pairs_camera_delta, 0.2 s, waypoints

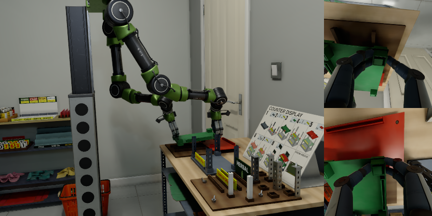R 311 149 1585, 9 98 15, 18 13 -98, 23, tips 0 -20 145, 12 21 147, -12 20 146. L 78 156 1671, 31 93 18, -18 -13 98, 23, tips 0 24 145, 12 -16 146, -12 -16 146. Base. Camera 474, -3 -99 -14

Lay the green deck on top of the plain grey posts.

R: position x=-19 y=-73 z=-74 rotation rx=+3.6 ry=+17.1 rz=-4.1 grip=-14 thumb thumb_x=+0 thumb_y=+19 thumb_z=-8 index index_x=+0 index_y=-17 index_z=-6 middle middle_x=+0 middle_y=-16 middle_z=-6 | L: position x=+17 y=-65 z=-10 rotation rx=+3.8 ry=+17.1 rz=-4.3 grip=-15 thumb thumb_x=+0 thumb_y=-14 thumb_z=-4 index index_x=+0 index_y=+12 index_z=-4 middle middle_x=+0 middle_y=+13 middle_z=-4 | base forward=+0 left=+0 turn_left=+0.0
